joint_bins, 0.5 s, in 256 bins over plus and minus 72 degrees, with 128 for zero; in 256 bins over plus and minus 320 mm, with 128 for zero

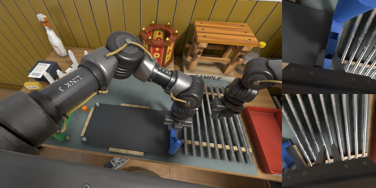R joints 95 40 -124 108 -60 -6 -25, 469 -305 118, 0 0 -100, 1 -100 0, 20. L joints 85 -19 -116 83 -65 -2 14, 392 -107 88, 0 -1 -100, 2 -100 1, 24. Torso joints 850. Base. Head 9 54. Camera 121 11 716, 58 9 -81, 15 -99 0

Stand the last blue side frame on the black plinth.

128 128 128 128 128 128 128 46 128 128 128 128 128 128 128 100 128 128 128 128 128 128
